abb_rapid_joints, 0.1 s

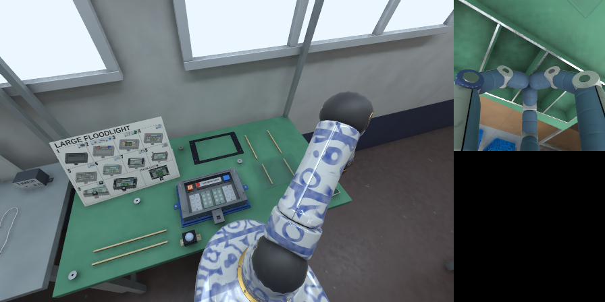R joints 45 49 -16 108 28 26 3, 292 -379 817, 0 -1 -100, 10 -100 1, 1, tips 0 -9 133, 7 5 133, -7 5 133. Torso joints 586. Base. Camera 13 129 1605, 61 -19 -77, -29 -96 0
MoveAbsJ [45.5,48.8,-16.2,107.8,27.7,26.5,3.2], vmax, fine, tool0;
g_MoveTo 1.2;
Set_thumb [0.0,-9.5,132.7];
Set_index [6.6,4.7,133.4];
Set_middle [-6.9,4.6,133.4];
Set_torso [585.6];
Set_base [0.0,0.0,0.0];

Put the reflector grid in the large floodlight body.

MoveAbsJ [45.0,47.5,-16.9,108.2,27.2,27.5,3.6], vmax, fine, tool0;
g_MoveTo 0.0;
Set_thumb [0.0,-4.9,130.1];
Set_index [-0.4,-0.3,128.3];
Set_middle [0.1,0.6,128.2];
Set_base [0.0,0.2,0.0];
